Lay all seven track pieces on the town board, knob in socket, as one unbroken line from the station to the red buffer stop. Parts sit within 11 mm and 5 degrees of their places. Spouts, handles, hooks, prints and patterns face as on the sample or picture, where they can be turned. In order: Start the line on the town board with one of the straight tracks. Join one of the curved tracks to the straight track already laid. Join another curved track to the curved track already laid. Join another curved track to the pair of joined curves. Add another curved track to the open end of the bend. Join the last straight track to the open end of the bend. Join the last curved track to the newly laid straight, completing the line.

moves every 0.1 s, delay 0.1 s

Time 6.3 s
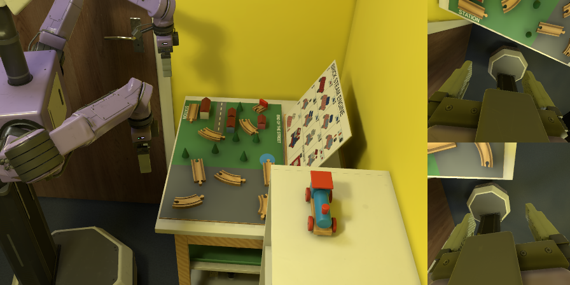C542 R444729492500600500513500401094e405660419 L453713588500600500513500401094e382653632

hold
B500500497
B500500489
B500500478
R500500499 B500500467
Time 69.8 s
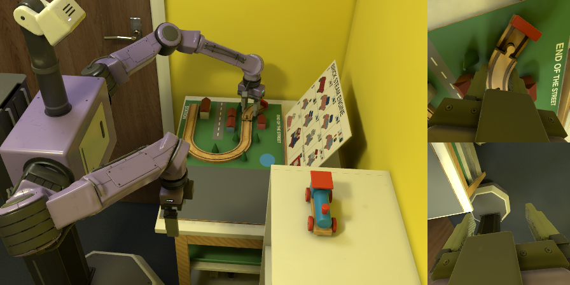C542 R470729437500600500490500401094e415660376 L529783617500600500587500450040e452695605

L500506500
L500507500
L500508500
L500508500
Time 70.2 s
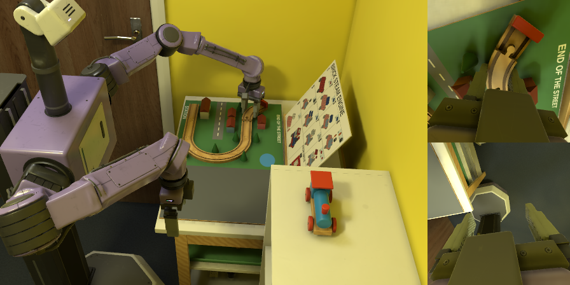C542 R470729437500600500490500401094e415660376 L529785617500600500586500450040e453696604

L500506500
L500504500
hold
hold
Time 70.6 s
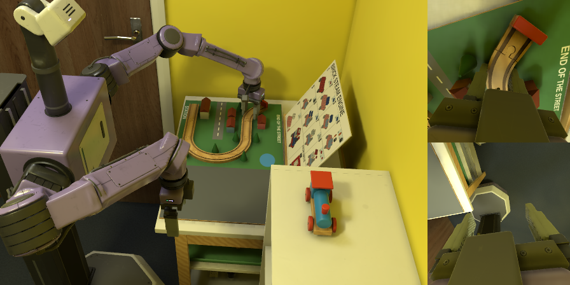C542 R470729437500600500490500401094e415660376 L529787617500600500587500450040e454697604

hold
L500500500500500500510
L500500500500500500509
hold
hold
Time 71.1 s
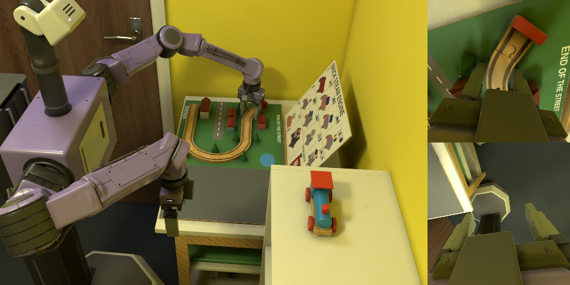C542 R470729437500600500490500401094e415660376 L529787617500600500587500450049e454697604

L500497500
L500491500
L500479500
L499463500
L498447500500500500531e484479510
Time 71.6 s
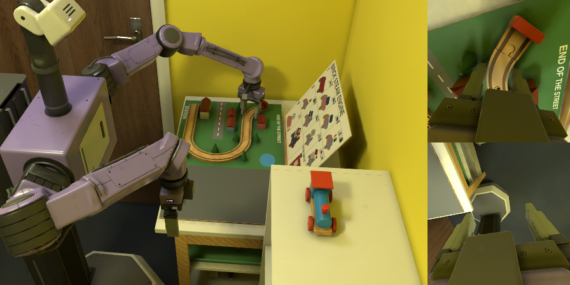C542 R470729437500600500490500401094e415660376 L529784617500600500587500450049e452694604

L495436500e479476512
L491432500e476478514
L486434501e473478514
L484443502
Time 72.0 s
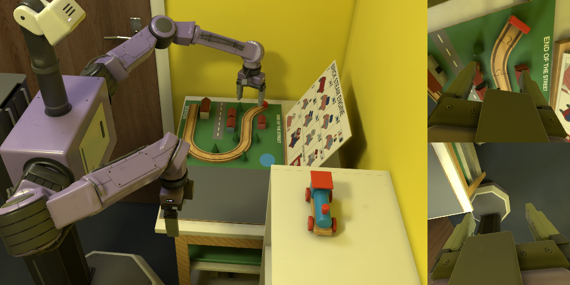C542 R470729437500600500490500401094e415660376 L528767617500600500587500450080e447689608

L485456502
L489471501
L493484501
hold
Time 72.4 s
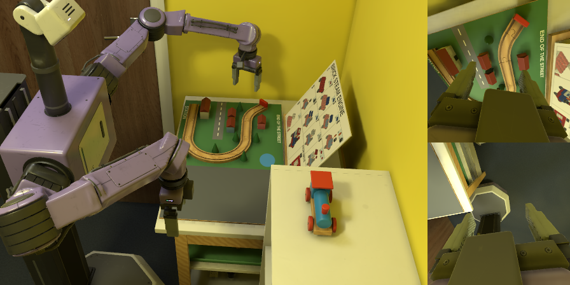C542 R470729437500600500490500401094e415660376 L523751618501600500587500450080e440684611

hold
hold
hold
hold
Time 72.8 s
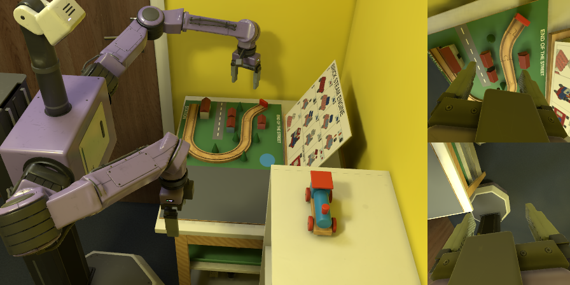C542 R470729437500600500490500401094e415660376 L522750618500600500587500450080e439683611

hold
hold
hold
hold
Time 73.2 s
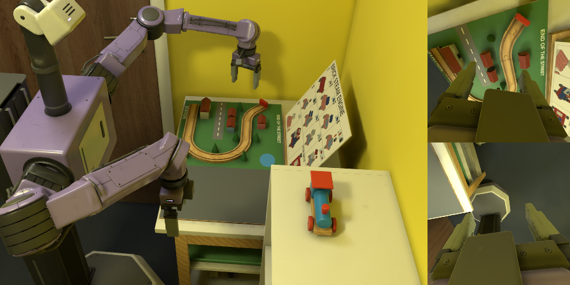C542 R470729437500600500490500401094e415660376 L522750618500600500587500450080e439683611

hold
hold
hold
hold
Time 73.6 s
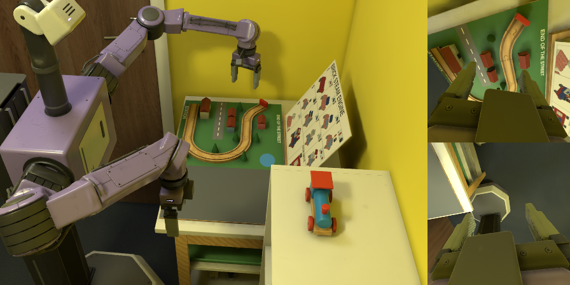C542 R470729437500600500490500401094e415660376 L522750618500600500587500450080e439683611

done
